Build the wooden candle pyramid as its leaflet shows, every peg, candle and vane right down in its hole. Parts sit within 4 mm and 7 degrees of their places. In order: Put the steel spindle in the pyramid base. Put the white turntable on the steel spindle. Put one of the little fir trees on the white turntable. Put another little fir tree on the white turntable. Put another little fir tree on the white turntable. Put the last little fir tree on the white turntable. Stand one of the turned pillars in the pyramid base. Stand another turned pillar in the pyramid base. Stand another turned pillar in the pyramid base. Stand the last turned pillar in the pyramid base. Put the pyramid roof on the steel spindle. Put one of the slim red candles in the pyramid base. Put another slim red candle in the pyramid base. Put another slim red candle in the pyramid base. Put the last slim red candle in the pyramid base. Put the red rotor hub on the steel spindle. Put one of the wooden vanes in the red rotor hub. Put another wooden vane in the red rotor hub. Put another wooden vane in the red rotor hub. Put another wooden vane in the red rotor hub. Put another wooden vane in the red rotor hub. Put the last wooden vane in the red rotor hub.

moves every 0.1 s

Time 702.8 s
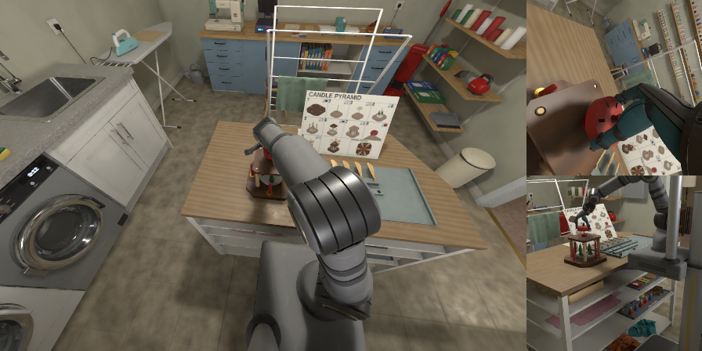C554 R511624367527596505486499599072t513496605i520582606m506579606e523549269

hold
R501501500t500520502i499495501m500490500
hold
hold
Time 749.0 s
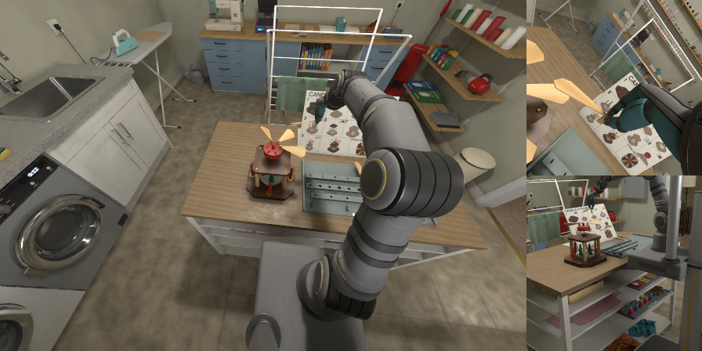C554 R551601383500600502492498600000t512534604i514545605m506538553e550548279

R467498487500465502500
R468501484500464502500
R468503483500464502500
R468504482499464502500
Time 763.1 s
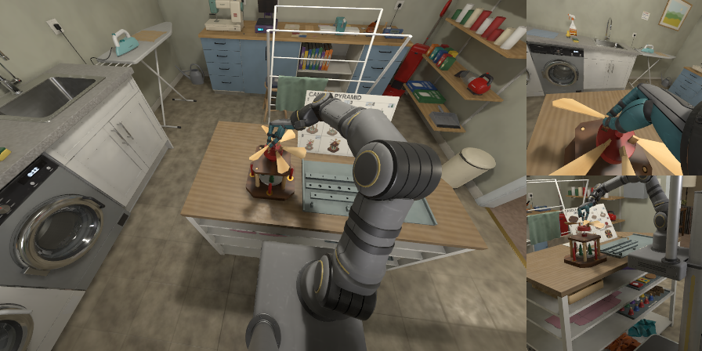C554 R508612363459584465431497572000t513531605i514543605m505537557e552552287

R503504500496503504500
R502505500497503503500
R500506501
R499507501
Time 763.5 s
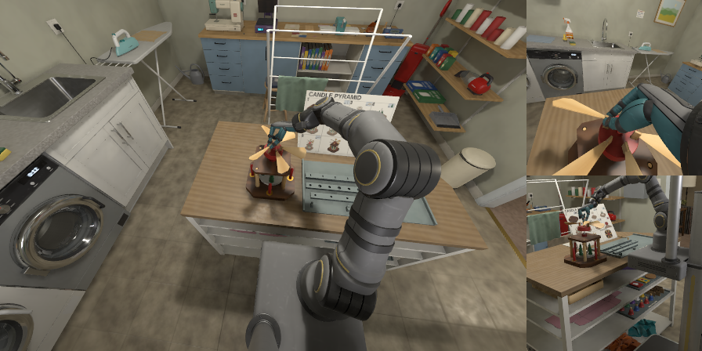C554 R508614363455581463434497575000t513531605i514543605m505537557e552553288

R499506501
R500504500
R500502500
hold
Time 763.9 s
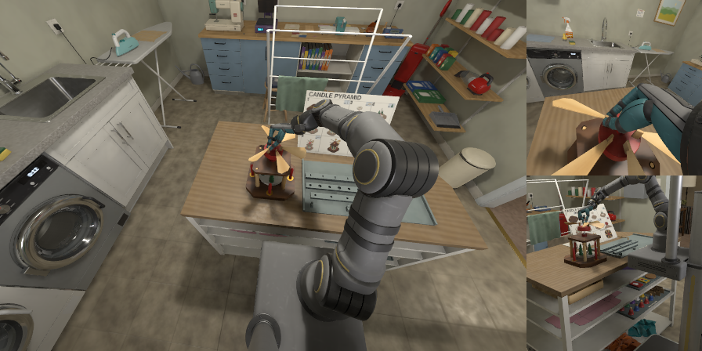C554 R508615363455581463434497575000t513531605i514543605m505537557e552553289

hold
hold
R501502500
R501505500
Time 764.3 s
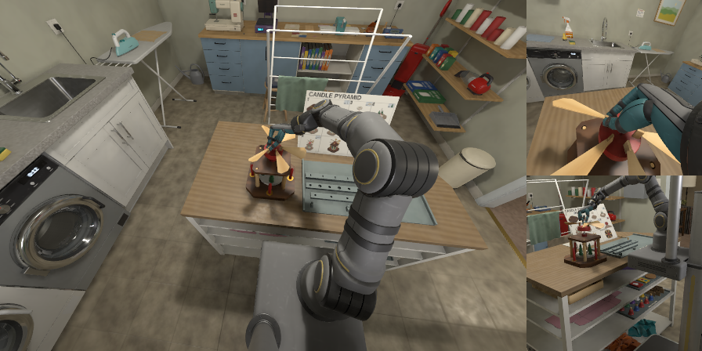C554 R508616363455581463434497575000t513531605i514543605m505537557e552554289

R501507500
R501507500
hold
hold
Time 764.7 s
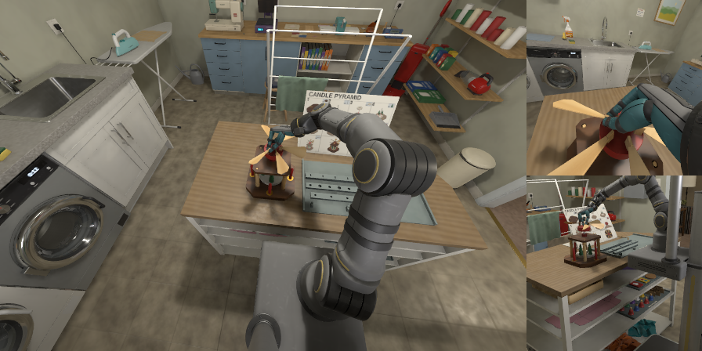C554 R508618363455581463434497575000t513531605i514543605m505537557e553554289

hold
Rt500504499
Rt500501500i500499500
Rt500499500i500501500
Rt500499500i500502501
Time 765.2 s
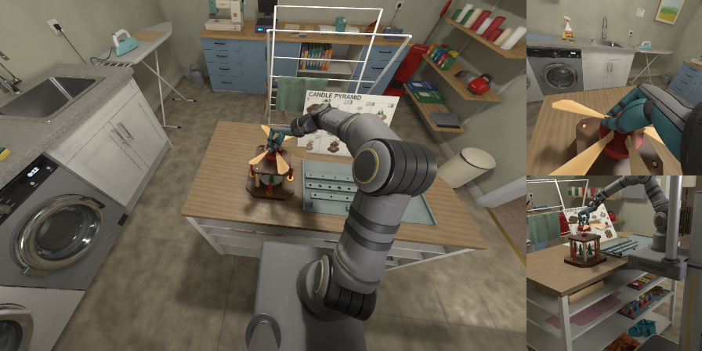C554 R508618363455581463434497575000t513530605i514544606m505537557e553554289

Rt500498500i499503501
R500500500t500498500i499504501
Rt500495500i499508500m500500502
Rt500497499i499507499m500499503
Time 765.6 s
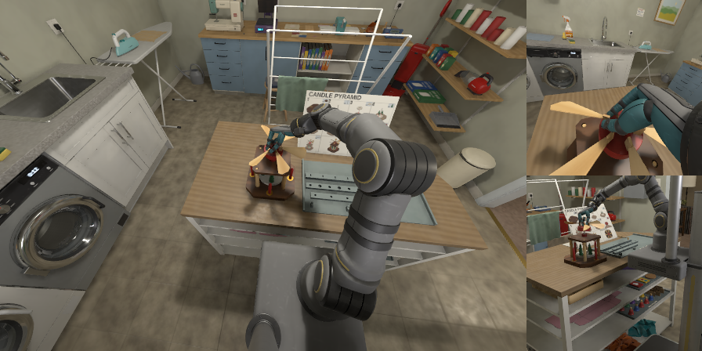C554 R508618363455581463434497575004t513526605i513549607m505537558e553554289

Rt500499499m500499504
Ri500502499m500500503
hold
Rm500500501
R502497501i500500499m500500501
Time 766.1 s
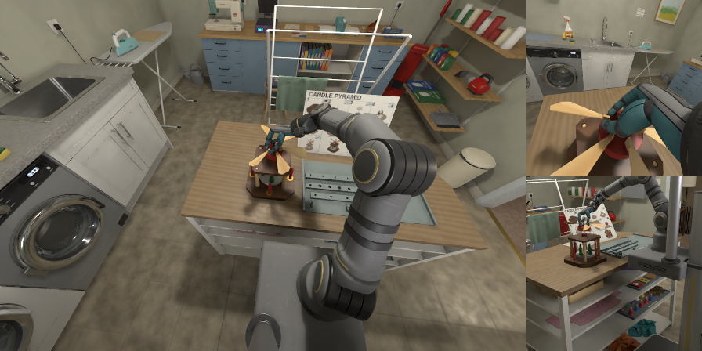C554 R508618363455581463434497575005t513526604i513552606m505537561e553554289

R504491505
R512485510500502500500
R525480516500507498500
R540481518500515495500
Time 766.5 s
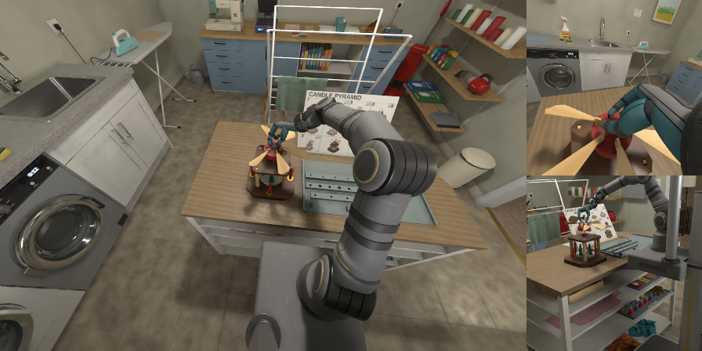C554 R512614366455582465436498577005t513526604i513552605m505537562e553554289

R553489517501524491500
R561497513501530489500
R565502511502532488500
R565504511501533488500
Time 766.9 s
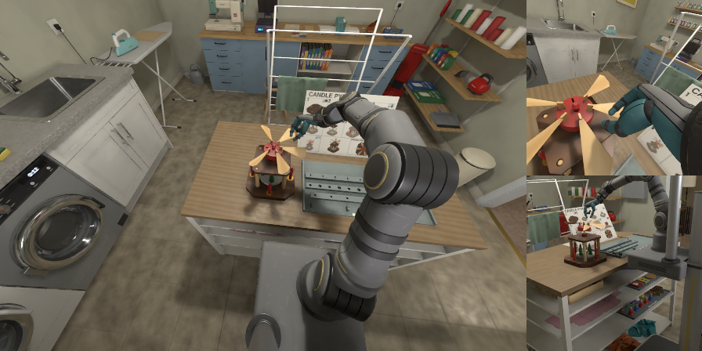C554 R530611372455587479462503593005t513526604i513552605m505537562e554550283

R565506510501533487500
R564508509500533487500
R563510507499533487500
R563513504498534487500
